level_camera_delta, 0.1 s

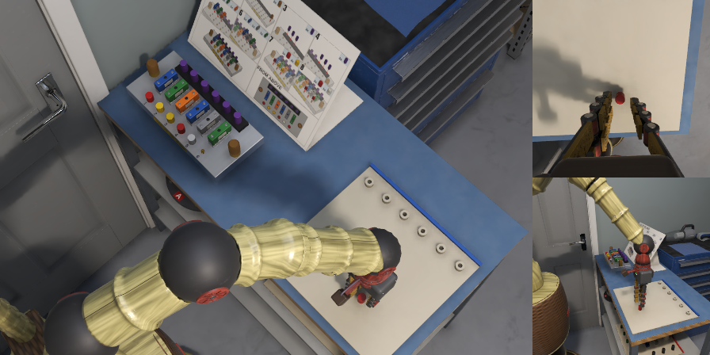R 159 1595 427, 0 100 0, 68 0 -73, 30. Camera 1658, -3 92 40, 100 3 0

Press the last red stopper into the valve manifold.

R499500501
